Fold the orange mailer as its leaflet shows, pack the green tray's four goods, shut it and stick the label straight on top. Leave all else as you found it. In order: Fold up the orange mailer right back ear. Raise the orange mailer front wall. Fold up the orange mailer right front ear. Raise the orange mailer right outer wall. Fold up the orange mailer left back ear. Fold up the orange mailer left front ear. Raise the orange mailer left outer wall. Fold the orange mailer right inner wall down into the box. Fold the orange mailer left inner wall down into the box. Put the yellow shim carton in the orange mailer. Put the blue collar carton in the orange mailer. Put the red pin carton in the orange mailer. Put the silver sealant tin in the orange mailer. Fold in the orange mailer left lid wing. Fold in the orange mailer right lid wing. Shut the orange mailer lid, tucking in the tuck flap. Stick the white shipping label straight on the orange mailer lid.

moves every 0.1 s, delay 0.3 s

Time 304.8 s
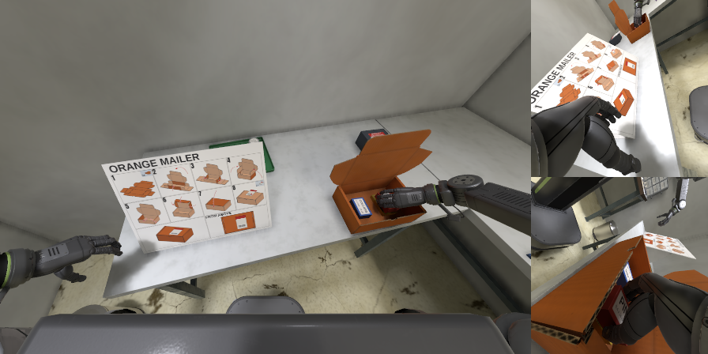C552 R609639332490587549402500481040t513511604i517564605m503564605r490564602l477560592e623559258 L399613274500600500433500426066t512500605i518421605m503422605r489421602l477420590e385549188 E500552

hold
R500498499
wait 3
Rt499515498i500493499m500495499
Rt500505500i500498500m500498500r500499500
Rt500499500i500501500m500501500r500501500l500501500
Rt500499500i500501500m500501500r500502500l500502500
Rt500499500i500502500m500502500r500503500l500503500
Rt500498500i500502500m500503500r500503500l500503500
Rt500495500i500506500m500506500r500506500l500507500
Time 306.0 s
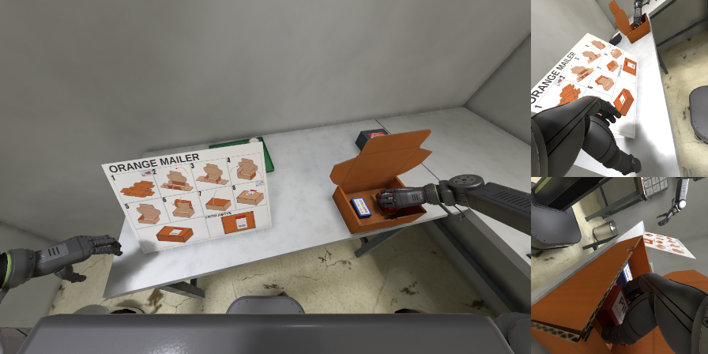C552 R609638332490587549402500481043t513509605i517565605m503565606r490565602l477560592e623559258 L399613274500600500433500426066t512500605i518421605m503422605r489421602l477420590e385549188 E500552

Rt500491500i500511500m500511500r500511500l500517499
R500500499t500494500
hold
Rl500502499
hold
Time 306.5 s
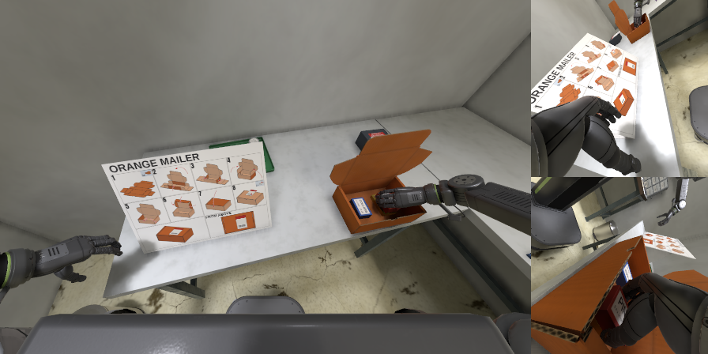C552 R609638332490587549402500481059t513502605i517574606m503574606r490574602l477574592e624559258 L399613274500600500433500426066t512500605i518421605m503422605r489421602l477420590e385549188 E500552

R499496499
R499480499
R500462498
R499449494499501500500
R498446485497503501500
R496454469494508501500
